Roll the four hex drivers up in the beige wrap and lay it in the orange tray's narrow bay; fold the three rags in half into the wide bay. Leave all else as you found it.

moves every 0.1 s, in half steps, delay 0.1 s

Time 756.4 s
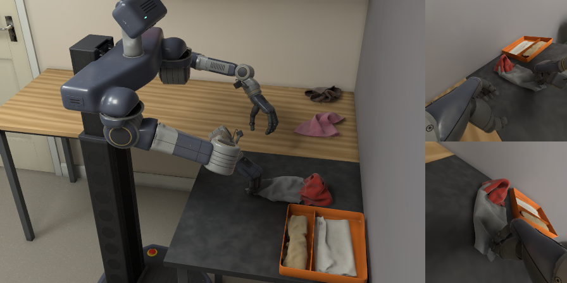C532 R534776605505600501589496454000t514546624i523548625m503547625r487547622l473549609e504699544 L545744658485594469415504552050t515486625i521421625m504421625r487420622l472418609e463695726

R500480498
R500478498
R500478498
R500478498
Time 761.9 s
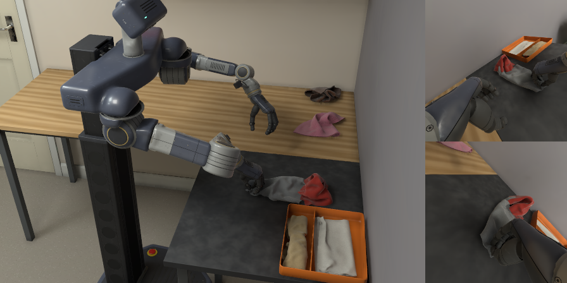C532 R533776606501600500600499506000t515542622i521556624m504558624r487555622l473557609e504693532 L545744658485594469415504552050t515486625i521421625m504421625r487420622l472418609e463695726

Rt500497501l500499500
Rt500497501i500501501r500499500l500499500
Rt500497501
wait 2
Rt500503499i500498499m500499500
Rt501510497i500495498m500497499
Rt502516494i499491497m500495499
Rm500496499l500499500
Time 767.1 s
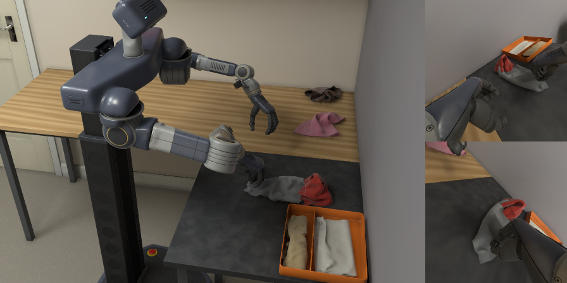C532 R534768605501600500600499500000t514543624i522553626m504553625r487553622l472554610e504689531 L545744658485594469415504552050t515486625i521421625m504421625r487420622l472418609e463695726

R502504494500518500500t500478500i499517499m501515499r500518499l501519499
R500506496500518500500i499511499m501510499r500512499l502511499
R500506496500518500500l501505499e503506516
R502504494500518498500m500503500
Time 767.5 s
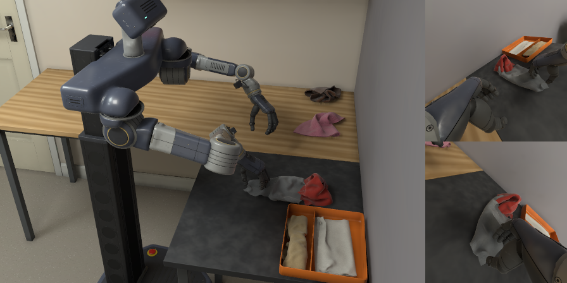C532 R535770604501600500599499486042t515517625i521575625m504574625r487576622l472578610e504692534 L545744658485594469415504552050t515486625i521421625m504421625r487420622l472418609e463695726

R502504494500518498500
R502506494500516500500
R500502496500510500500
hold
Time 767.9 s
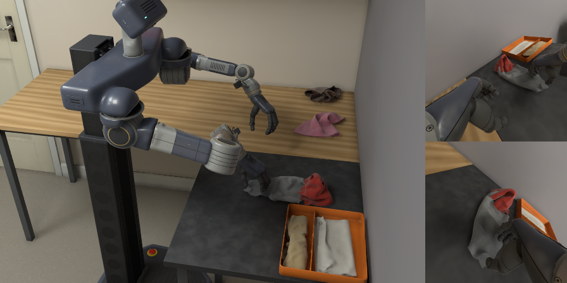C532 R536771603502600500596498473047t515516624i521578626m504577625r487578622l472580609e505694537 L545744658485594469415504552050t515486625i521421625m504421625r487420622l472418609e463695726

hold
hold
hold
R498504498
R498510498
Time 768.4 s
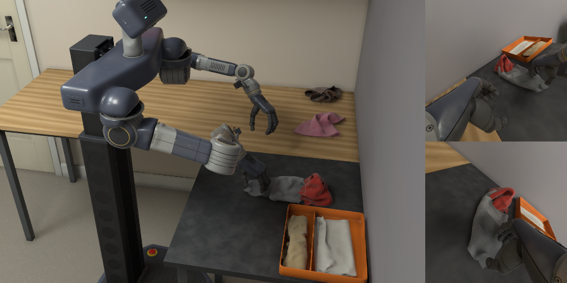C532 R536771603502600500596498472047t515516624i521578626m504577625r487578622l472580609e505694537 L545744658485594469415504552050t515486625i521421625m504421625r487420622l472418609e463695726

R498512500
R498510500
R498510500
R498510498
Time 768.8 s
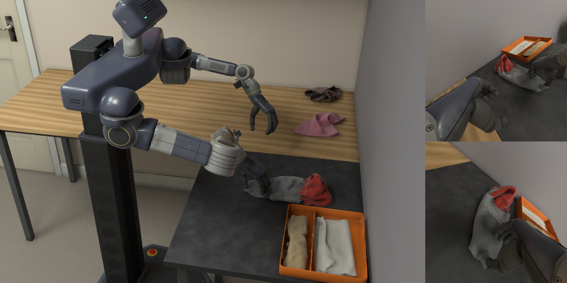C532 R536774603502600500596498472047t515516624i521578626m504577625r487578622l472580609e504695537 L545744658485594469415504552050t515486625i521421625m504421625r487420622l472418609e463695726

R498512498
R498510498
R498506500
Re502498504
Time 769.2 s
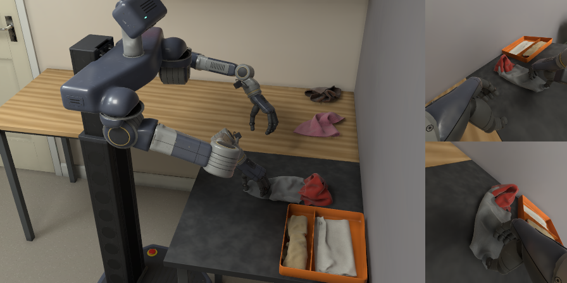C532 R536776603502600500596498472047t514516624i521578626m504577625r487578622l472580609e504697538 L544744658485594469415504552050t515486625i521421625m504421625r487420622l472418609e463695726

hold
Rt501500500
Rt501505500i500495500m500495500r500495500l500496500
Rt501513500i500488500m500488500r500488500l500488500
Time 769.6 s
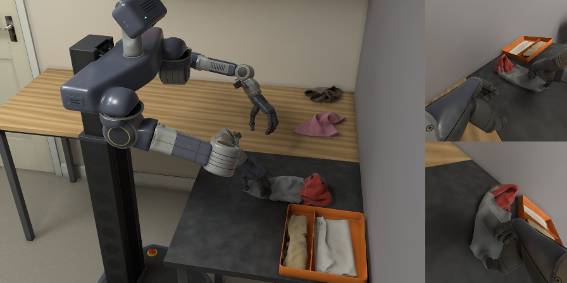C532 R536776603502600500596498472047t514515624i521577626m504577625r487578622l472580609e504696538 L545744658485594469415504552050t515486625i521421625m504421625r487420622l472418609e463695726

Ri500488500l500488500
Ri500494500m500494500r500494500l500495500
Ri500497500m500497500r500498500l500497500
Ri500497499r500494500l500494500
